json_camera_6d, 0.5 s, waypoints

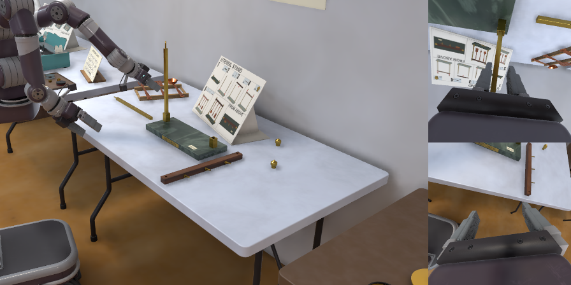R -437 -45 1685, 63 54 56, 72 -14 -67, 94. L -255 -240 2060, 58 43 70, -59 -37 72, 34. Base. Camera 1622, 3 -91 -42
{"right": {"position": [-0.437, -0.045, 1.685], "rotation": [0.282, -0.829, 0.482, 0.725, -0.145, -0.674], "gripper": 0.094}, "left": {"position": [-0.255, -0.240, 2.060], "rotation": [-0.566, 0.824, -0.035, -0.590, -0.375, 0.715], "gripper": 0.034}, "base": [0.000, 0.000, 0.000]}

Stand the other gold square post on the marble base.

{"right": {"position": [-0.437, -0.046, 1.686], "rotation": [0.282, -0.829, 0.484, 0.724, -0.147, -0.674], "gripper": 0.094}, "left": {"position": [-0.281, -0.232, 2.161], "rotation": [-0.807, 0.547, 0.225, -0.078, -0.476, 0.876], "gripper": 0.034}, "base": [0.000, 0.000, 0.000]}
